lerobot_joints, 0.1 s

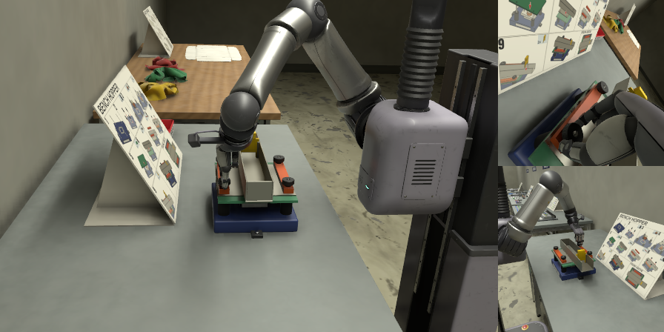R joints 146 3 45 104 -52 -87 150, 416 -39 108, 0 1 -100, 8 -100 -1, 11, tips 14 23 104, 13 54 105, 6 38 53, -8 36 47. Torso joints 635. Base. Camera 476 885 522, -11 -92 -38, -99 10 4
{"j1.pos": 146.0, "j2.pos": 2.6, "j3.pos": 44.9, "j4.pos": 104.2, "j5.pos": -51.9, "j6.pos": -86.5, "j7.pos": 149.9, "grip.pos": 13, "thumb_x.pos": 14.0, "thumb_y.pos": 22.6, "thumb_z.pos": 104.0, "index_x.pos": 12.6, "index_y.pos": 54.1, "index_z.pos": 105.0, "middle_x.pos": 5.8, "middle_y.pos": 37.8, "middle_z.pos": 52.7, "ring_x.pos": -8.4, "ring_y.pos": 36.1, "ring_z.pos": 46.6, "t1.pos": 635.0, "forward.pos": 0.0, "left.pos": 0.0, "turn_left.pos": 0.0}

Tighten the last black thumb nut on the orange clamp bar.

{"j1.pos": 145.6, "j2.pos": 2.0, "j3.pos": 44.8, "j4.pos": 102.9, "j5.pos": -50.7, "j6.pos": -87.6, "j7.pos": 150.8, "grip.pos": 0, "thumb_x.pos": 17.9, "thumb_y.pos": 42.6, "thumb_z.pos": 97.5, "index_x.pos": 16.3, "index_y.pos": 34.6, "index_z.pos": 97.6, "middle_x.pos": 5.8, "middle_y.pos": 37.8, "middle_z.pos": 52.7, "ring_x.pos": -8.3, "ring_y.pos": 35.5, "ring_z.pos": 47.1, "t1.pos": 635.1, "forward.pos": -0.1, "left.pos": 0.0, "turn_left.pos": 0.0}
